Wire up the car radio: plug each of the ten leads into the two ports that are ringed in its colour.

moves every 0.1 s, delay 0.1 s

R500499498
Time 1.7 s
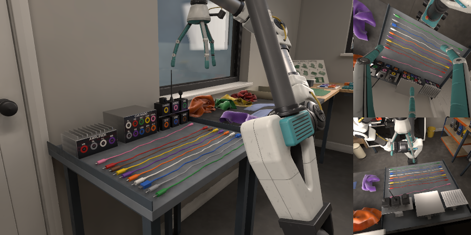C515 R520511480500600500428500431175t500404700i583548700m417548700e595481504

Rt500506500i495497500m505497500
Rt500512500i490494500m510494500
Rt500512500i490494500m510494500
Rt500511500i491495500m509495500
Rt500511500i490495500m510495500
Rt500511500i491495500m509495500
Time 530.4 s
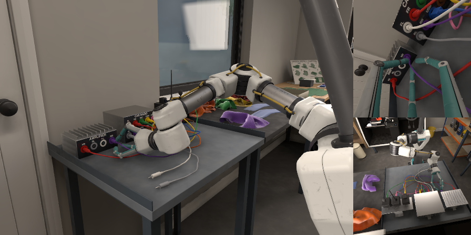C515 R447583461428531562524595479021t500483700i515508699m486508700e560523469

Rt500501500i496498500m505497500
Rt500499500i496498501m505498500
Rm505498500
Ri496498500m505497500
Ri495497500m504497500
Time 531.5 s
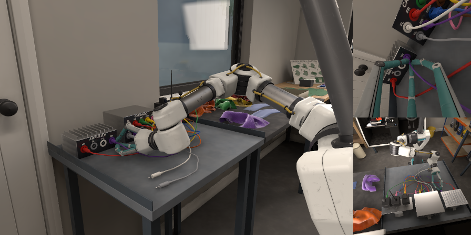C515 R447583461428531562524595479003t500485700i505501701m496501701e561523469

Rt500519493i474487487m526487486
R500498498
R500497498i476490488
R499497500
R497497502t500514495i479492490m522488488
R496498504t500512497i482494493m519490491
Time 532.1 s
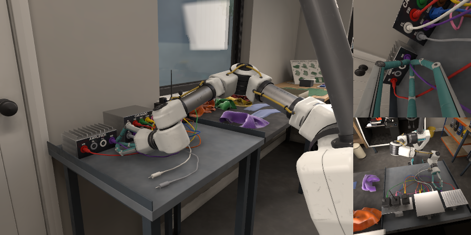C515 R446583461428531562524595479000t500487698i504498699m497501700e561523469

R494498505t500512496i481493492m520489490
R493499507t500514495i479491490m522487488
R492500508t500514495i477490489m521484488
R492501509t500511497i477493490m515485491
R490502510t500505500i484497495m508488495
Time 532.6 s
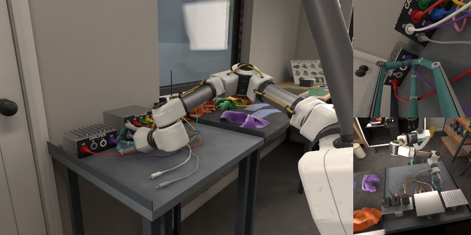C515 R446582462428531562524595480001t500492696i504496699m506504698e561523469

Rt500500501i489499497m503491497
hold
hold
R497501503t500498502i490499496m502493498
R503499497t500497502i497504498m494498500e501497499
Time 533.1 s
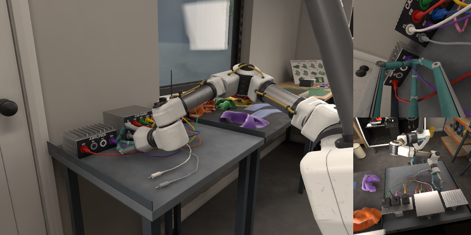C515 R445582463428531562523595480002t500492696i506497700m506506698e561524469

R507497489t500496501i507510500m485503501
R504499490t500496501i510512500m482504501
R502501494t500496501i509510501m487502501
R502501496m493501501
R503501496
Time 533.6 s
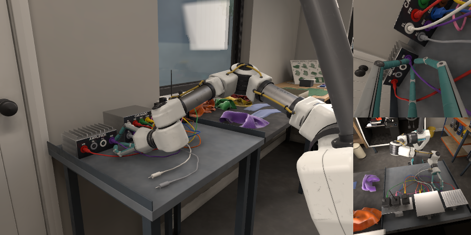C515 R446582462428531562524595479018t500484699i514507699m488509699e560523469

R503502496m499500500
hold
hold
hold
Rt500503500i498499500m503498500
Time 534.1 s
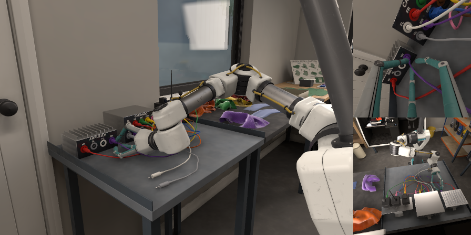C515 R447583461428531562524595479021t500483700i515509699m486508700e560523469

Rt500505500i496498500m505497500
Rt500501500
Rt500499500i496498501m505497500
Ri496498500m505497500
Ri496497500m505497500
R500499499i495497500m505497500
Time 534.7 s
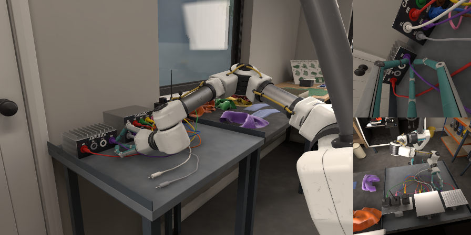C515 R447583461428531562524595479012t500483700i509506700m493504700e560523469

Ri496497500m505497500
Ri495497500m505497500
Ri494497499m506497499
Ri493497499m505498499
Rt500502499i496499498
Rt500509497i488494494m513494494
Rt500516495i480490490m522489490
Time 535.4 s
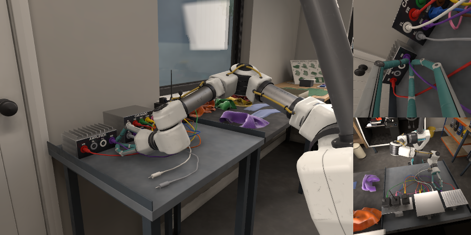C515 R447583461428531562524595479004t500483700i506502701m496500701e560523469

Rt500519493i474487487m527487486
R500498498i475489488
R500497498
R498497500
R497497502t500514495i480493491m523488488
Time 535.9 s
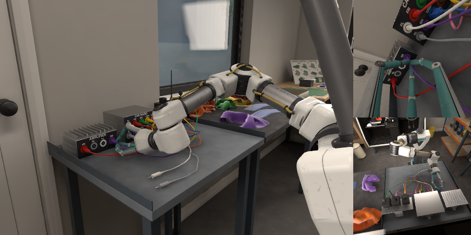C515 R446583461429531562524595479000t500487698i504498699m497501701e561523469

R496498504t500511497i483494493m519489491
R494498505i482493492m520488489
R493500505t500510497i480495492m517486490
R492500507t500511496i478494490m519485488
R491501508t500493503i498505501m498496500
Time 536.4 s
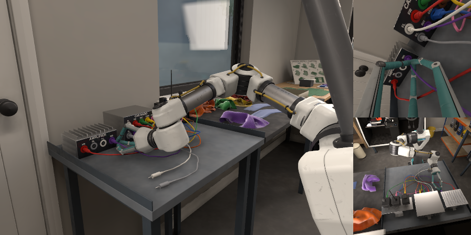C515 R446582462428531562524595480000t500492696i504496699m504504699e561523469

R490502509t500499502i489500497m506490496
hold
R491502509
hold
hold
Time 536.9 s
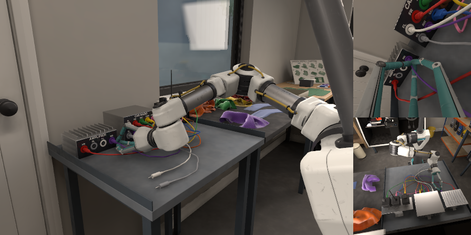C515 R445582463428531562523595480000t500494695i505499700m503507700e561524469

R496501504
R501500500e501497499
R501499499e501496499
Re500498499
hold
Rt500501500
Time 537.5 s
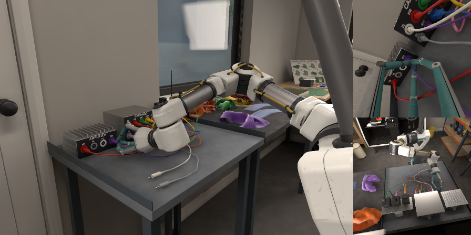C515 R446582462428531562524595479001t500491697i505497700m503506700e561522469

Rt500494503i494502500m498494500
Rt500498501i493502498m502493498
R500500498t500498501i497505499m498495499
R500500496t500498500i505509500m490500499
R501498494t500496500i510512500m485503499
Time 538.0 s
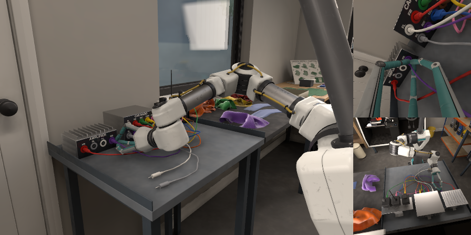C515 R446582463429531563524595479003t500487699i504497699m500505700e561522469

R502495494t500497500i510510500m487504499
R502494495i507504500m491503500
Rm497501500
hold
hold
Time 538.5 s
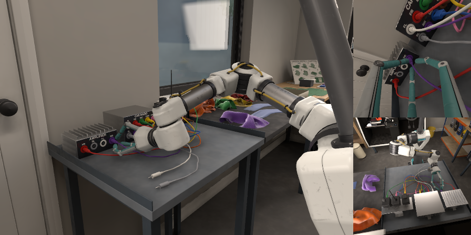C515 R446581461428531562524595479021t500483699i515508699m485508699e561522469

R505488496500498499500
R510478492499495498500
R515471490497490496500
R518472488496485494500e543484515
R520476487495482493500e551487519
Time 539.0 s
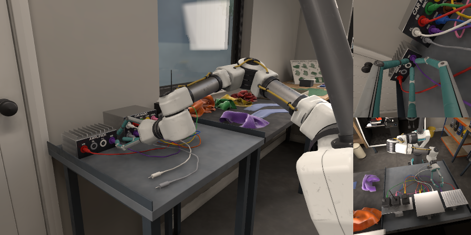C515 R450574458424536554530593480021t500483699i515508699m485508699e570517472

R522478484495480492500e552488518
R524481482495480492500e551494516
R524485481496479491500e548496513
R525487480497479491500e546500512
R526489479497479491500e544501510
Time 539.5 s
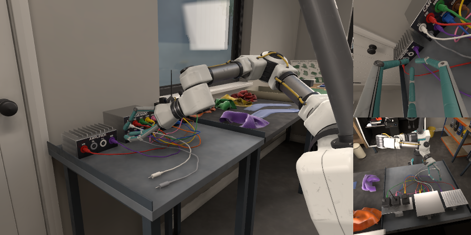C515 R459568450417548531545588484021t500483699i515508699m485508699e588513477

R526493479497480491500e538505509
R525496480498480491500e534509509
R525497479499480491500e528513509
R525499478499479491500e523515508
R524502479500479491500
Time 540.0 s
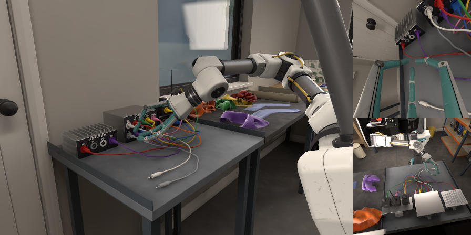C515 R472566439420560502560580499021t500483699i515508699m485508699e606515481

R523504479500479490500
R523505479501479491500
R523506478501479491500
R523509479502480491500
R522510479503480491500
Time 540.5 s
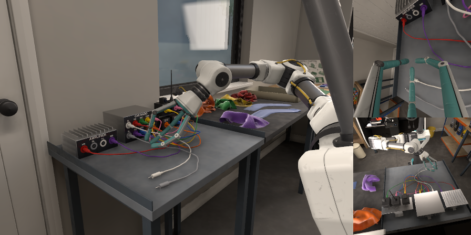C515 R483570429432571480568571520021t500483699i515508699m485508699e610522484

R521511479504479491500
R520512480504479491500
R518513482504481492500
R515513485503483493500e492507502
R509509490502489496500e495504501
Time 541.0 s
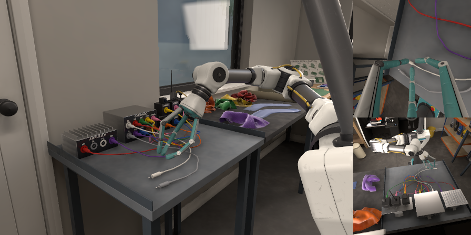C515 R492576420450580467567560544021t500483699i515508699m485508699e607526486

Re499503501
R501501497
R501499498
hold
hold
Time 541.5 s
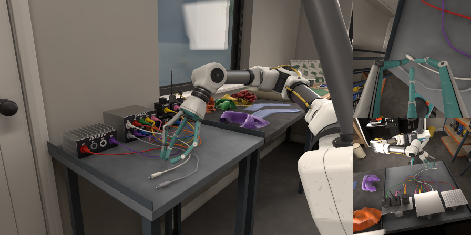C515 R493577419452581465566559547021t500483699i515508699m485508699e606526485

hold
R491502491501498500500
R483505484501496500500
R479511481500494500500
R482514484500494500500
R490515490
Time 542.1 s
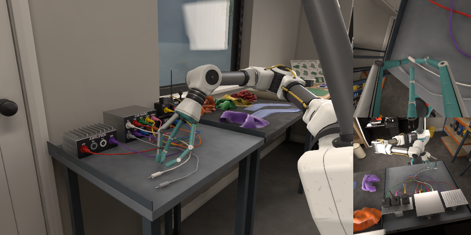C515 R489579415454581464564558550021t500483699i515508699m485508699e600526485

R496514494
R500513497
R501511498
R500509499
R500505499
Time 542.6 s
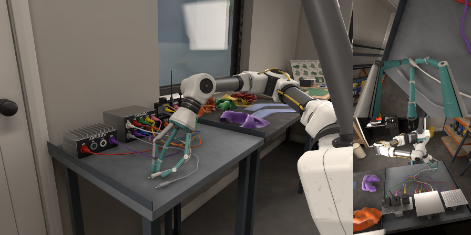C515 R487586413455581462562559552021t500483699i515508699m485508699e596529485

Ri500502501
R500504499m500503501
Rt500502500i499502501m501502501
Rt500504500i497501501m503501501
Ri496501501m504501501
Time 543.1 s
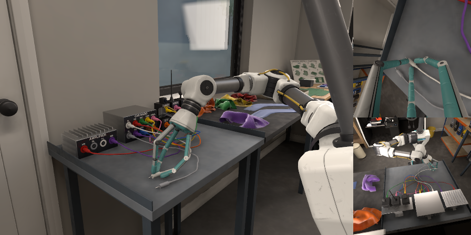C515 R487586413455581462562559552018t500484699i514505698m486505698e596530485

Rt500504500i496501501m504501501
Rt500499500i501503501m504501501
Rt500502500i497501500m503502500
Rt500503499
hold
hold
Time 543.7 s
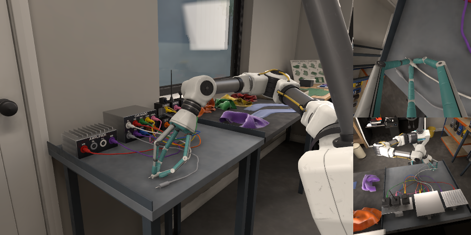C515 R487586413455581462562559552011t500486699i511503699m489503699e596530485

R495502495t500502499m502502499
R489501490
R481501484
R476501480e471496492
R472502477500499499500e467495490
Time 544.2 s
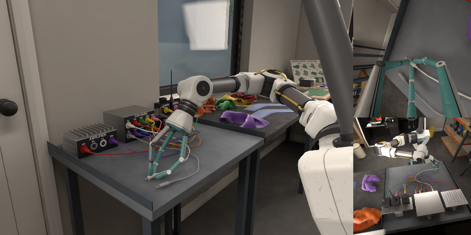C515 R483586410455581462562559552011t500487699i511504699m489504698e592529484

R471502476i497501499m502500500
R471502477
R474502479
R480502484
R486502488
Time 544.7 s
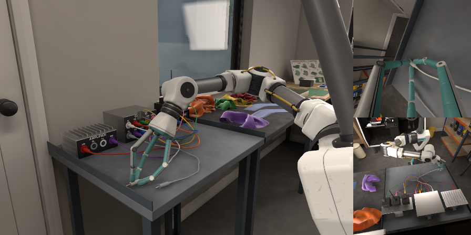C515 R471586401456581461562558552011t500487699i511504698m489504698e578526479

hold
hold
hold
hold
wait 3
R500481499501498499500
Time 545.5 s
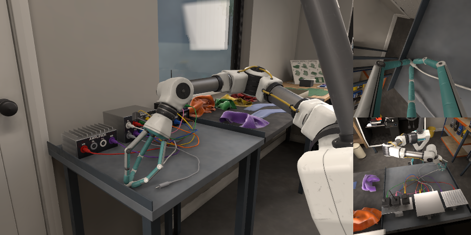C515 R469586400456581461562559552011t500487699i511504698m489504698e574526478

R499463499502495499500
R492457493502492498500m503500500
R486469487503491498500e478490485
R483495484502491497500
R486513486502493498500m503499499
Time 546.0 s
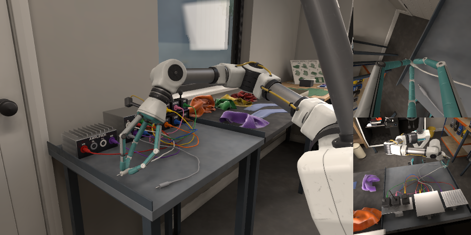C515 R465575397462583460558555560011t500488698i511505699m489506699e568522473

R493517491
hold
hold
hold
hold
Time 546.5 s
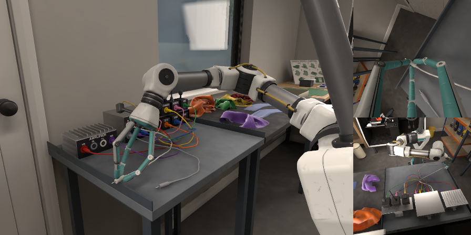C515 R464579395464584459556554563011t500488698i511505698m489506699e565524472

R501504501494498505500i499500500m501500500
R503507503489497510500i500500501m500501500
R505511506484496514500t500499500i501501500m499501500
R505512506483495515500t500498500i501501500m499501500
R504511505482495514500m498501500
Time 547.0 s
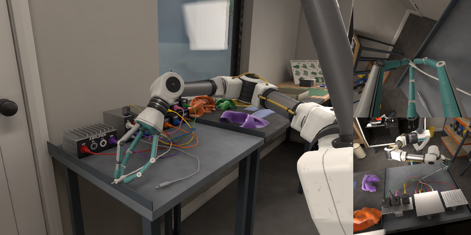C515 R464581395456571445544571555016t500484699i512505699m488506699e573538480

R503510503482495513500i501501500
R502508502487497509500
Rt500504499
Rt500506499
Rt500501500i498500501m503499500
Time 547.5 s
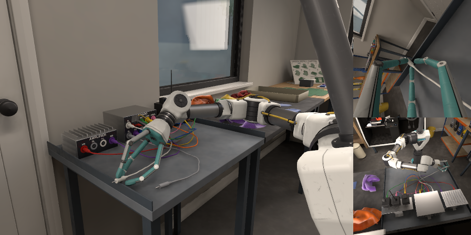C515 R465582396450554432533584544019t500481699i513506699m486507699e579555484

Ri496499501m505498500
Rt500500499
Rt500501500i495498500m504498500
Ri495497500m504498500
Rt500501500i495497500m504498500
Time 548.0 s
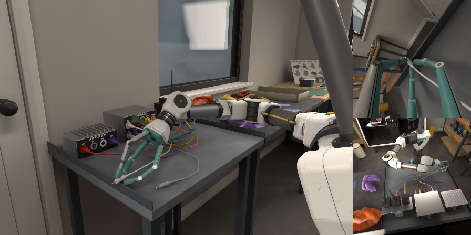C515 R464582396450555432533584544013t500478700i507504700m492504699e579555484

Ri495497500m504498500
Rt500501499i498499499m504497500
Rt500507498i494497497m505497498
Rt500510497i490495495m509495495
Rm508496496
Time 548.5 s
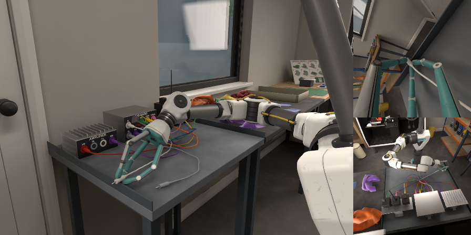C515 R465582396451555432533584544009t500478699i505502700m495502700e579555484

R500499499499500501500t500509498
R501499499497500502500
R501496500496500503500
R501493500496500504500
hold
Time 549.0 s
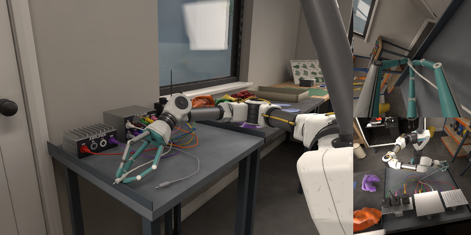C515 R465581396449550430530586540007t500481699i504502699m495503699e581558485

hold
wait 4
R500499498
R500499497
hold
hold
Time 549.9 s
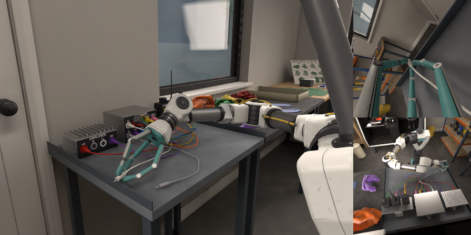C515 R465580396448549430529587539007t500481699i504502699m495503699e581559485

hold
R500494501501507499500t500508498i489494495m509495496e507485503
R500488505502515498500t500509497i488493494m511494495
R499481509503521497500
R498479511503522497500
R496478515502522497500
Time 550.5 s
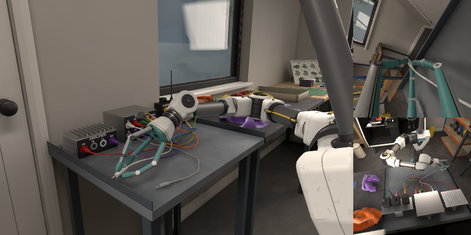C515 R464577398440551438536586536006t500482699i504502699m495503699e584549486

R495478519502522498500
R494478522502523498500
R493480523501523499500
R492482524501523499500e508449484
R491485525500522499500e506451481
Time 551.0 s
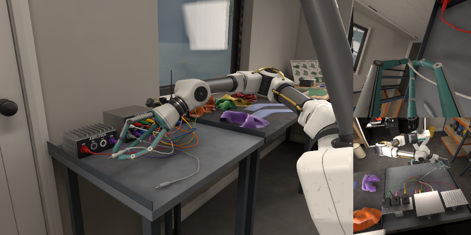C515 R460568410424554465549584523006t500482699i504502699m495503699e591521481

R490487527500522500500e503454479
R490491527500523501500e500461480
R490493528500523502500e496469481
R490496527500523503500e492476483
R489500528500523503500
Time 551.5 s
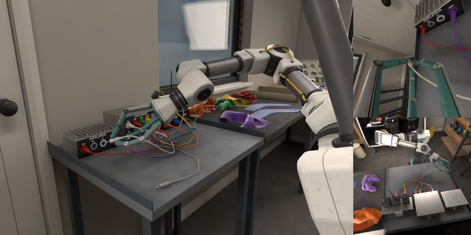C515 R456564422416553489553585507006t500482699i504502699m495503699e591506474

R488503528501523504500
R488505527501523506500
R487508525502523507500
R487513524502523507500i488493495e466508492
R487517522503523507500e460510489
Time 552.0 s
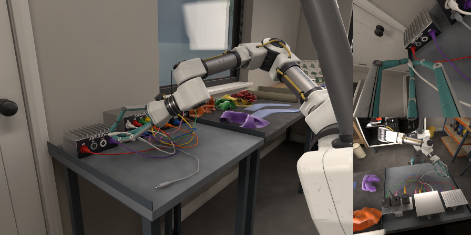C515 R450566438414546521545589489006t500482699i504502699m495503699e581503469

R487521519503523508500e454512485
R487524516504523509500
R488525513505523509500
R489525510506522508500
R490523507504517506500
